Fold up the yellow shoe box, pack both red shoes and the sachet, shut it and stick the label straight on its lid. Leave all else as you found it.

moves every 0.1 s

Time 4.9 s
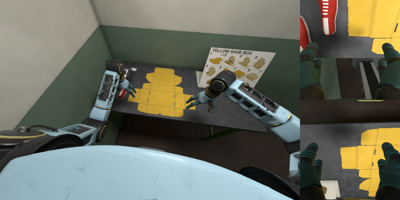C560 R571632315500600500401500516111t519434631i519566631m481566631r481434631e616577252 L457641345500600500599500484111t519566631i519434631m481434631r481566631e437611275

R499499499 L499500499
B503496500
B511487501
B521475502
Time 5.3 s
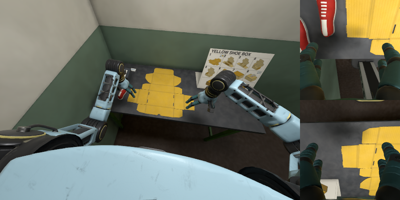C560 R572631315500600500401500516111t519434631i519566631m481566631r481434631e617578254 L457641345501600500599499484111t519566631i519434631m481434631r481566631e439611276

B529465502
R506503502 B533459502
B534459502
B531463502
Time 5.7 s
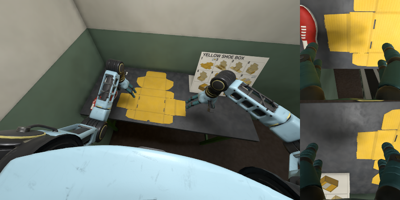C560 R571632315499600500401500516111t519434631i519566631m481566631r481434631e612577251 L456641344500600499599500484111t519566631i519434631m481434631r481566631e434611273

B524472502
B514484502
hold
L496499497
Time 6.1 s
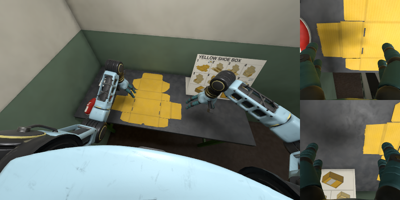C560 R570632314500600500401500516111t519434631i519566631m481566631r481434631e615577252 L456641344500600500599500484111t519566631i519434631m481434631r481566631e436611274

hold
hold
hold
hold
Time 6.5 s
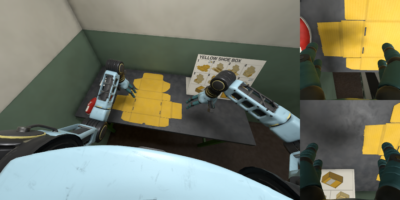C560 R571632315500600500401500516111t519434631i519566631m481566631r481434631e615577252 L457641345500600500599500484111t519566631i519434631m481434631r481566631e437611275

hold
hold
hold
hold
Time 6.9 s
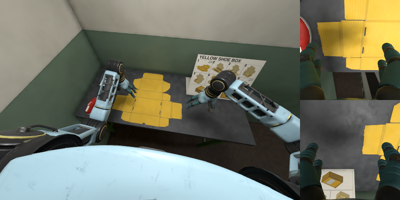C560 R571632315500600500401500516111t519434631i519566631m481566631r481434631e616577253 L457641345500600500599500484111t519566631i519434631m481434631r481566631e438611275

hold
hold
hold
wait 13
R497500499t500504500i500496500m500496500r500504500 L499499498500504499500t500495500i500505500m500505500r500495500
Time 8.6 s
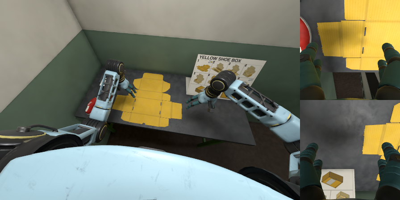C560 R571632315500600500401500516111t519434631i519566631m481566631r481434631e615577253 L457641344500600500599500484111t519566631i519434631m481434631r481566631e437611275

R495500498500500501500t500512500i500488500m500488500r500512500 L499499496500509499500t500488500i500512500m500512500r500488500
R493501497500500502500 L498500494500518498500t500488500i500512500m500512500r500488500
R492501497t500511500i500489500m500489500r500511500 L497500491500526497500t500489500i500511500m500511500r500489500
R490501496501500502500t500511500i500490500m500490500r500510500 L496500489501534496500t500489500i500511500m500511500r500489500
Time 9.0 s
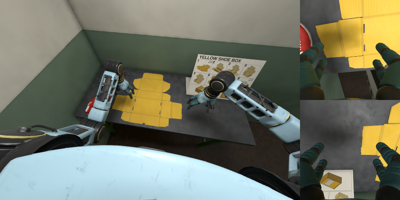C560 R569632314498600500401499516092t519446631i519554632m481554632r481446632e615578253 L457641343502600500595498468091t519553631i519446631m481446631r481554631e435611274

R487502495501500503500t500511497i500489499m500489499r500511499 L495499487501540495500t500489496i500511498m500511498r500489498
R484502495501500504500t500511491i500489494m500489494r500511494 L495500485502544495500t500489490i500511493m500511493r500489493
R481503494501500505500t500514484i500489488m500489488r500511488 L495499485502545494500t500485484i500512487m500512487r500488487e466495494
R480503494501500505500t500515483i500484482m500484482r500516482 L495499485502546494500t500485484i500516483m500516483r500484483e455488497
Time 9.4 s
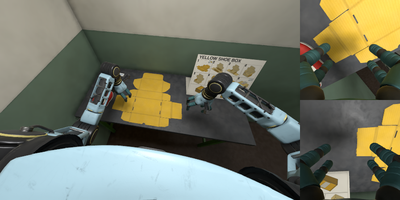C560 R566633313495600501401495516068t519459626i519543629m481543629r481457629e615579252 L455641339506600500574495433067t519541625i519457628m481457628r481543628e427611271

R479504493501500505500t500512487i500486484m500486484r500514484 L495499485503546494500t500488488i500514485m500514485r500486485e446480500
R477504493501500506500t500510492i500489488m500489488r500511488 L495500484503546494500t500491492i500511489m500511489r500489489e448477500
R475504492501500506500t500509496i500491493m500491493r500509493 L494500483504545494500t500492496i500509493m500509493r500491493e457480497
R474505491501500506500t500510498i500492496m500492496r500508496 L495500484504545493500t500490498i500508496m500508496r500492496
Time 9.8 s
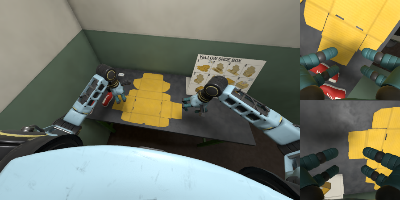C560 R558635311489599502402489516034t519476610i519527611m481527611r481473611e614581252 L454640334512599499524496403033t519524610i519474611m481474611r481526611e410605270

R474505491501500507500t500506499i500490498m500490498r500510498 L495499484505545493500t500494499i500509498m500509498r500491498
R474505491501500507500t500505500i500491499m500491499r500509499 L496499485506546493500t500495500i500506499m500506499r500494499
R474505491501500507500t500504500i500495500m500495500r500505500 L495499485507545494500t500496500i500505500m500505500r500495500
R474505491501500507500t500502500i500497500m500497500r500503500 L495499485508545494500i500505500m500505500r500495500
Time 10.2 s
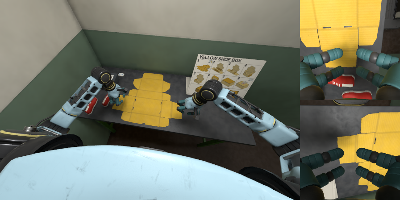C560 R549636309482598503403481516017t519484609i519517609m481517609r481483609e612584252 L453640330518598498473503404018t519516609i519482609m481482609r481518609e402600268

R474504492501500507500t500503499i500496498m500496498r500504498 L495500485508545493500t500498499i500504498m500504498r500496498
R475504492501500506500t500501500i500497500m500497500r500503500 L495499484509545493500t500499500i500503500m500503500r500497500
R477504493501500506500t500503499i500496498m500496498r500504498 L495499485510545493500t500497499i500504498m500504498r500496498
R479504493502500505500t500500501i500500501m500500501r500500501 L496499484510545493500t500500501i500499501m500499501r500501501
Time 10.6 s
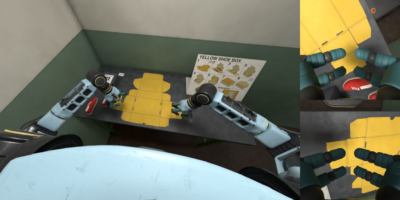C560 R541638306475597504405475515011t519486609i519514608m481514608r481486608e610587252 L451640325524597497431515430011t519514609i519486608m481486608r481514608e395595264

R480504493501500505500i500500501m500500501r500500501 L496500485511545494500i500500501m500500501r500500501
R482503493501500505500 L496499485512544494500
R484503494501500505500 L496499485512543493500
R487502495 L496499486511540493500
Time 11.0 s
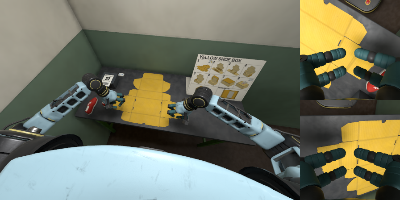C560 R534639305470595505406469515011t519486610i519514609m481514609r481486609e609589252 L450640320530595496407528474011t519514609i519486609m481486609r481514609e389590261

R490502496501500503500 L496500487510536494500
R492501497 L497500490508528496500e493492493
R493501497500500502500 L498500493506520497500
L500499495
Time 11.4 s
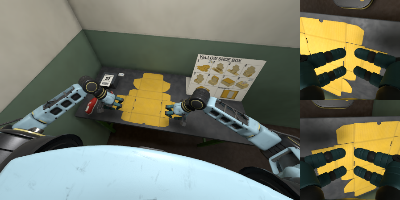C560 R531640304467594505407467515011t519486610i519514609m481514609r481486609e608590252 L449640317534594495406534510011t519514609i519486609m481486609r481514609e386586258

L500499497502505499500
hold
hold
hold
hold
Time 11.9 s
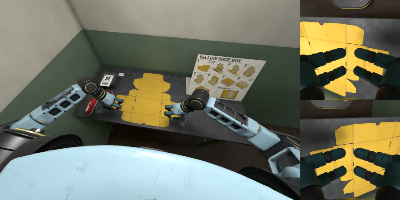C560 R531640304466594505407466515011t519486610i519514609m481514609r481486609e608590252 L449640316534594495407535515011t519514609i519486609m481486609r481514609e385586258

hold
hold
R501499498 L501499498
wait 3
R500501499 L500500499
R500504499e500504501 L500504499e500505501
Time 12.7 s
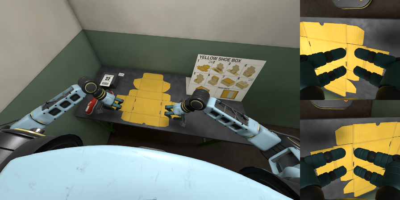C560 R531640303466594505407466515011t519486610i519514609m481514609r481486609e608590252 L449640316534594495407535515011t519514609i519486609m481486609r481514609e385586258

R500511499e500511501 L500511499e500512501
R500520499e500520500 L500520499e501521501
R501529499e500526499 L500528499e501527500
R501534499e499529499 L500533499e502530500
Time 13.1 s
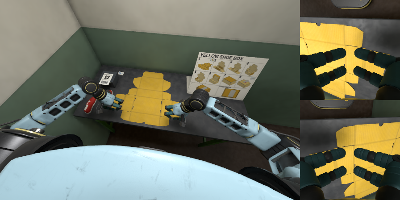C560 R531640303466594505407466515011t519486610i519514609m481514609r481486609e608590252 L449641316534594495407535515011t519514609i519486609m481486609r481514609e385586258

R501532499e500529499 L500532499e501530500
R500529499e500529500 L500530499e501529501
R500527499e500528500 L500527499e500529501
R500527499e500528500 L500527499e500528501
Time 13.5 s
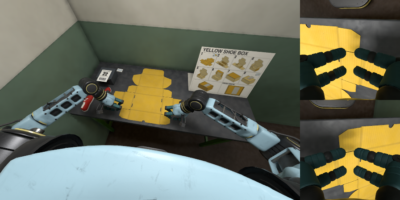C560 R531641303466594505407466515011t519486610i519514609m481514609r481486609e608591251 L449642316534594495407535515011t519514609i519486609m481486609r481514609e385586257

R500527499e500528500 L500527499e500528501
R500524499e500527501 L501524499e500527501
R500518499e501523501 L501517499e499523501
hold
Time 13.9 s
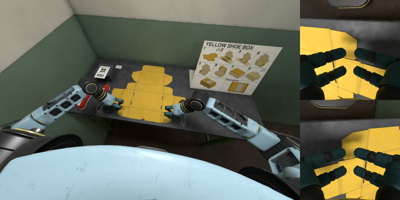C560 R531641303466594505407466515011t519486610i519514609m481514609r481486609e608590251 L449641316534594495407535515011t519514609i519486609m481486609r481514609e385586257

L500503499
hold
hold
R501509500501500500500 L501509499
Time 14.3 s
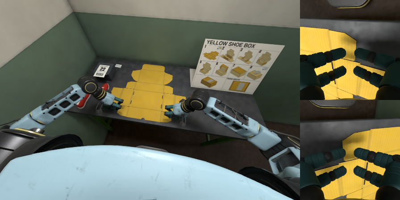C560 R531640303466594505407466515011t519486610i519514609m481514609r481486609e608590252 L449640316534594495407534515011t519514609i519486609m481486609r481514609e385586258

R501517500 L503517500500501501500
R500522500 L503521500
R499520499 L503520500
R499516499 L502516499500500500500
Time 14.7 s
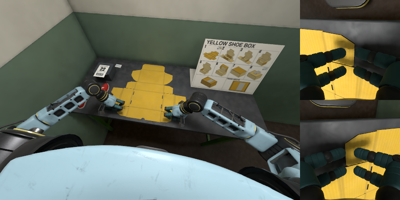C560 R531646304466594506407466515011t519486610i519514609m481514609r481486609e607592251 L450646317533594494407534515011t519514609i519486609m481486609r481514609e387588258

R499511499 L502511499
L501506498
hold
L501503499
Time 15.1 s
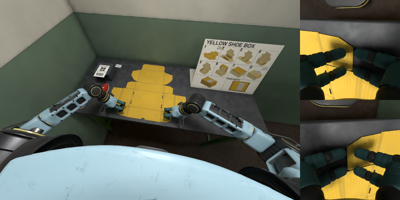C560 R531648304467594506407466515010t519487608i519514609m481514609r481487609e607592251 L450648317533594494407534515010t519513608i519486609m481486609r481513608e388589258

Lr500501501
Rt500499501r500499501
L501502499
R499502500r500498501 L502501499r500502502
R497500500t500498501 L503500499
R495500500 L505500499t500502502
R493500501t500498502 L507500498r500502502
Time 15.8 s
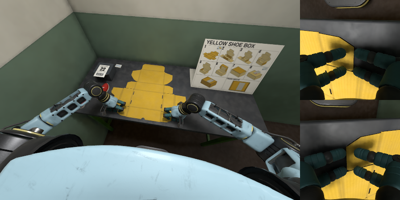C560 R530648304467594506407466515011t519486608i519514609m481514609r481486609e606593251 L451648317533594495407534515011t519513609i519486609m481486609r481513608e388589258

R496500500 L509500498
R502500499 L511500497t500501502r500502502
R510500497 L516501496
R519501496 L524501495
